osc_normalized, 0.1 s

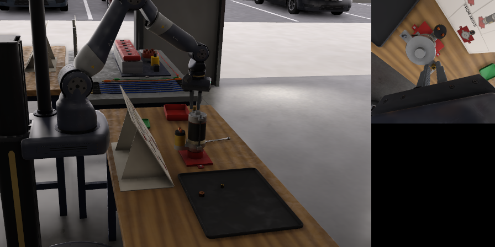R 527 45 212, -1 0 -100, -91 42 1, 17. Base. Camera 40 -1538 783, 26 90 -36, 97 -26 4

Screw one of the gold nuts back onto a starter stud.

[-0.004, 0.002, -0.004, -0.004, 0.001, 0.319, 0.70, 0.000, 0.000, 0.000]
